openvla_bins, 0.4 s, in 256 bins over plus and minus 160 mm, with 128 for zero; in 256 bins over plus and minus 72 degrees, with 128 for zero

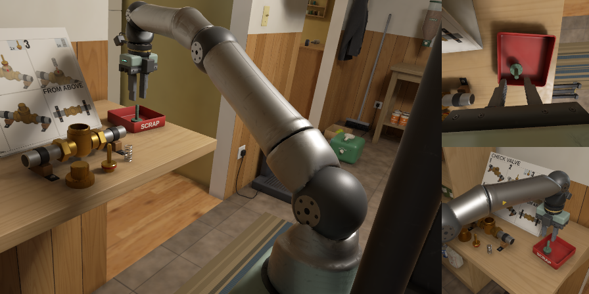R -246 -154 1107, -12 91 39, 52 -27 81, 32. Camera 1297, 12 -92 -38

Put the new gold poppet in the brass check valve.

129 137 78 128 128 128 74
